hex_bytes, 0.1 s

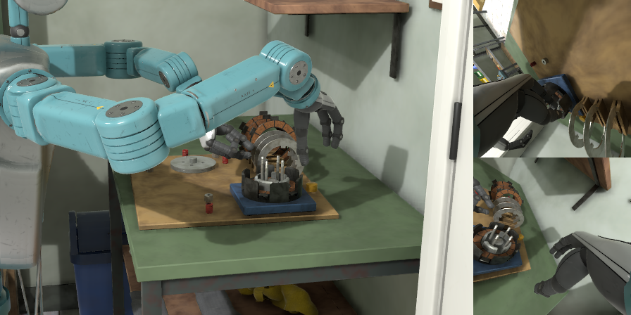R 152 403 1381, 11 99 13, 60 -17 78, 70, tips 15 4 124, 21 89 125, 4 89 125. L 26 463 1571, 90 43 1, 23 -50 83, 0, tips 15 -36 125, 16 -58 126, 6 -44 74. Base. Camera 561, 0 29 96, 100 -1 0

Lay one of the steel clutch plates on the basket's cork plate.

80080080080080080043C8008008008008008008008008007FB81A7FE801887749FEF800800800800800800800800800800800800
